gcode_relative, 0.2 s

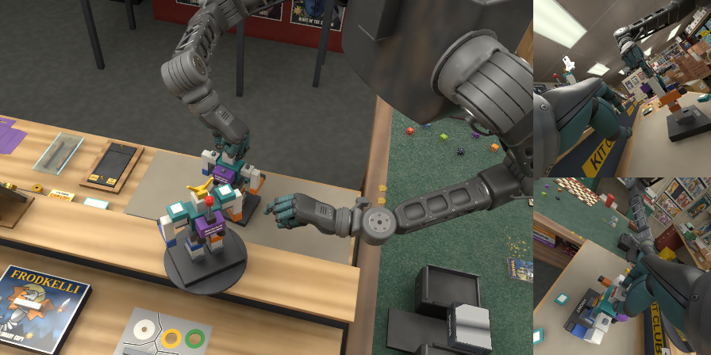R 359 -90 196, 4 0 -100, -63 77 -3, 13, tips 17 27 124, 16 64 125, 7 45 63, -10 43 55. L 320 73 131, 62 -44 -65, -52 38 -76, 21, tips 14 -21 125, 15 -72 126, 6 -43 75, -10 -40 66. Base. Camera 659 606 979, -33 -57 -75, -90 44 6

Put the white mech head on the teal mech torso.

T1 G91 G1 X-0.1 Y0.2 Z-3.5 A0.0 B0.0 C0.0 S0.0
T2 G91 G1 X0.0 Y0.0 Z0.0 A0.0 B0.0 C0.0 S21.3
